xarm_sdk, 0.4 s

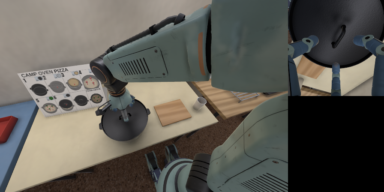R 298 210 207, 1 0 -100, 100 4 1, 74, tips 0 -45 146, 39 22 146, -39 22 147. Base. Camera 53 188 619, 58 -18 -79, -30 -95 0
arm.set_servo_cartesian([297.9, 210.4, 206.7, 179.4, -0.1, 92.2])
arm.set_gripper_position(441)
arm.move_thumb(0.0, -45.2, 146.4)
arm.move_index(39.1, 22.3, 146.4)
arm.move_middle(-38.5, 22.2, 146.9)
base.move(0.0, 0.0, 0.0)

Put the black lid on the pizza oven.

arm.set_servo_cartesian([255.4, 183.0, 278.9, 179.6, 0.0, 92.2])
arm.set_gripper_position(446)
arm.move_index(39.8, 22.9, 146.4)
arm.move_middle(-38.8, 22.5, 146.9)
base.move(0.0, -0.1, 0.0)
